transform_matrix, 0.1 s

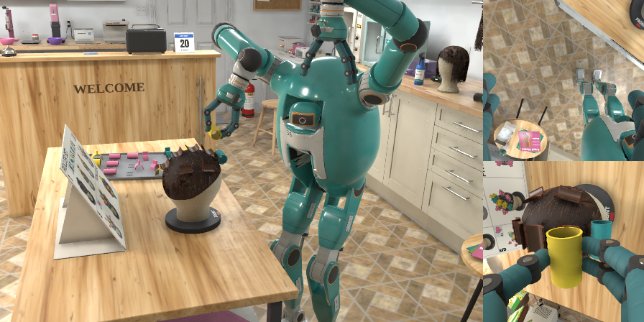R 563 -10 295, 37 -25 -89, -77 45 -45, 26, tips 0 -20 145, 12 23 146, -12 24 146. L 468 315 496, 0 0 -100, 0 -100 0, 126, tips 0 75 145, 12 -74 147, -12 -74 147. Base. Camera 1581 1047 722, -69 -64 -34, -68 73 2
right matrix: -0.509 -0.775 0.375 0.563 -0.860 0.445 -0.248 -0.010 0.026 -0.449 -0.893 0.295; gripper: 0.026; thumb: 0.000 -0.020 0.145; index: 0.012 0.023 0.146; middle: -0.012 0.024 0.146
left matrix: 1.000 0.002 -0.001 0.468 0.002 -1.000 0.003 0.315 -0.001 -0.003 -1.000 0.496; gripper: 0.126; thumb: 0.000 0.075 0.145; index: 0.012 -0.074 0.147; middle: -0.012 -0.074 0.147
base: 0.000 0.000 0.000

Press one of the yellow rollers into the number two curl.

right matrix: -0.517 -0.763 0.388 0.569 -0.856 0.455 -0.246 -0.006 0.011 -0.459 -0.888 0.284; gripper: 0.012; thumb: 0.000 0.011 0.129; index: 0.012 -0.003 0.136; middle: -0.012 -0.002 0.136
left matrix: 1.000 0.001 -0.001 0.468 0.001 -1.000 0.003 0.315 -0.001 -0.003 -1.000 0.496
